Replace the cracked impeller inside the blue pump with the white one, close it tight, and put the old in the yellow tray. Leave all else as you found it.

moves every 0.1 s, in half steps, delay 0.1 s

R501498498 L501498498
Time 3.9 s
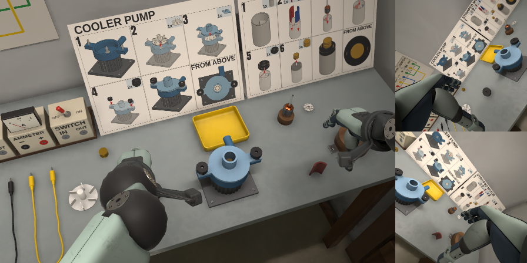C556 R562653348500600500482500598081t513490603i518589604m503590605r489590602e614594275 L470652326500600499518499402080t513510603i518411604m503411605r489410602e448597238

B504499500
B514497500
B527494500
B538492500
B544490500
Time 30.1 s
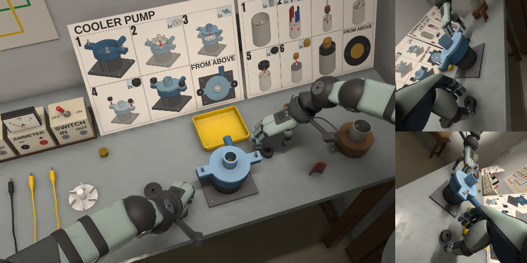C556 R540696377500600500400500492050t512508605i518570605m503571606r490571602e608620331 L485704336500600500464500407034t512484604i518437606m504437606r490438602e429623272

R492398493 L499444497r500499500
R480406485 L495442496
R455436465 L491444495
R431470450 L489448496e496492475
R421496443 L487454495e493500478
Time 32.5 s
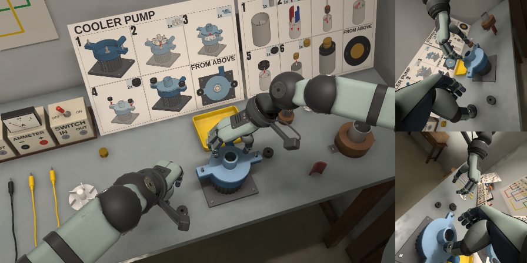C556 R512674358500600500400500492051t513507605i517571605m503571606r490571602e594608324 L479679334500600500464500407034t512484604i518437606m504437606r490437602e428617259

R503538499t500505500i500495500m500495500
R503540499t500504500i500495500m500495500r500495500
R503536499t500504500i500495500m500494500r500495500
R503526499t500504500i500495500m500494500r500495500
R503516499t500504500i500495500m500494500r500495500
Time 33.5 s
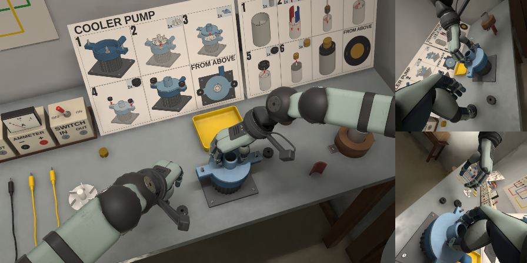C556 R512685358500600500400500492029t513516605i517558606m503558606r490557602e593612327 L479679334500600500464500407034t512484604i518437606m504437606r490437602e428617259

R503472499t501517496i500493498m501493498
R503458499500500500500t501515496m500494498e504490495
R512452502t501515497i500492498m500492498r500498500 L503498497
R528454505t501515497i499491498
R550468513t501517496i499490497m500491497 L514500507
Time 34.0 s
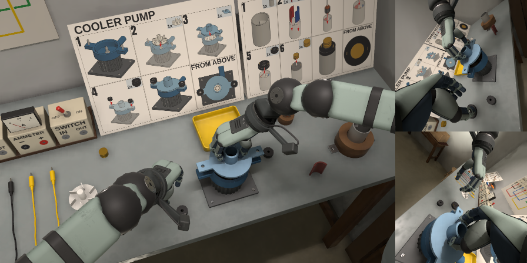C556 R512678358500600500400500492027t513518604i518557605m503558606r490552602e595609325 L479679334500600500464500407034t512484604i518437606m504437606r490437602e428617259

R573482521t501519495i499489497 L536500523
R590492527t501521494m501491497 L560500540
R598496530 L578500550
R598498528t501517496i500491498m501492498 L586500556
R598498528t500514497i500492498m500493498 L588500558
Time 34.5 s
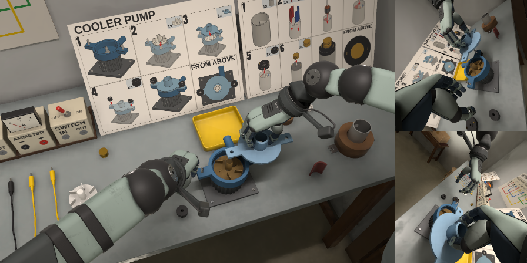C556 R531673364500600500400500492026t513518604i518557605m503558606r490551602e608607322 L490679342500600499465499407034t512484604i518437606m504437606r490437602e436610270

R594496527t501516496i499491497m500492497 L581500554503500499500e567486576
R591496525t501518495i499490497m501491497 L570500548e558496565
R581498522t501520495i499489497 L557500537
R571498521t501520494m501491497 L542500525
R556496515 L526500516
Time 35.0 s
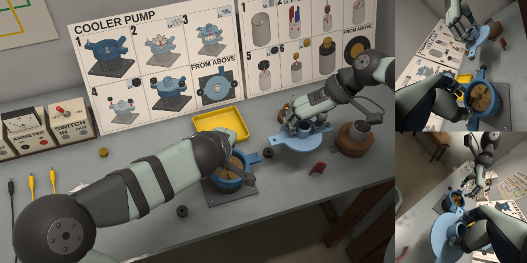C556 R555673371500600500400500492027t513518605i518557605m503558606r490551602e620608319 L509680356500600500464500407034t512484604i518437606m504437606r490437602e453605287

R541496510
R523498506
R510498501
hold
hold
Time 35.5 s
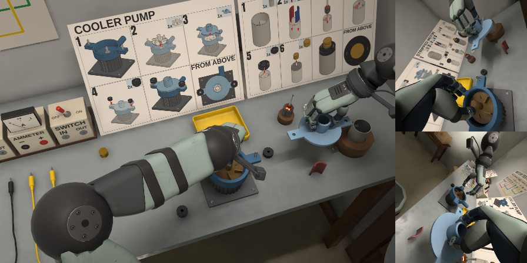C556 R565673374500600500400500492026t513519604i518557605m503558606r490551602e624608317 L513680358500600500464500407034t512484604i518437606m504437606r490437602e456605290

hold
hold
hold
R497498497 L497498497
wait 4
L499514497t500496500i500504500m500504500r500503500
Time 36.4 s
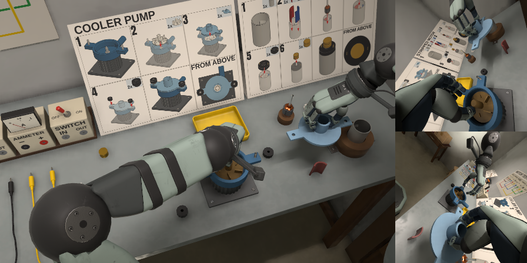C556 R564673374500600500400500492026t513519604i518557605m503558606r490551602e624608317 L512680358500600500464500407034t512484604i518437606m504437606r490437602e456605290

L498530499t500495500i500506500m500506500r500504500
L498538499t500495500i500506500r500504500
L499536497t500496500i500506500m500506500r500504500
L499528497t500496500i500506500m500506500r500504500
L499518497t500496500i500506500m500506500r500504500
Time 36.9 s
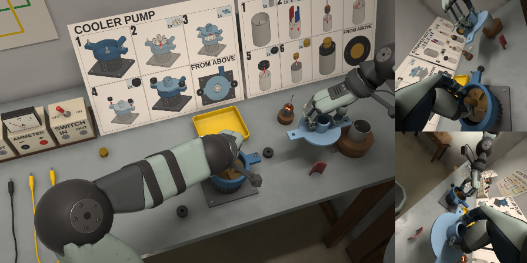C556 R564673374500600500400500492026t513519604i518557605m503558606r490551602e624608317 L512688358500600500464500407021t512479604i518445606m504444606r490442602e456608292

L501510498t500496500i500506500m500506500r500504500
Lt500496500i500506500m500506500r500504500
Lt500495500i500507500m500506500r500504500
L499498497t500499499i500505499m500502499r500504500
Lt501493498i500505498m500503498r500507500
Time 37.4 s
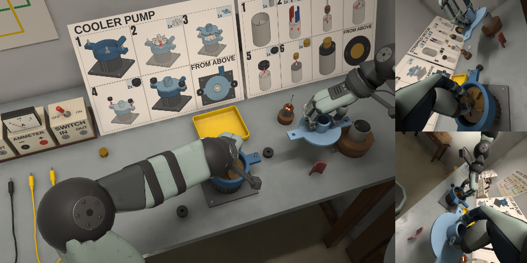C556 R564673374500600500400500492026t513519604i518557605m503558606r490551602e624608317 L512689358500600500464500407011t513475605i518452607m503451607r490448602e456609294

Lt501486495i499507496m500504497r500509500
L499494497t501484495i499508496m500505497
L499486497t501488496i499506497m500504498
L499476497t501489497
L499470497
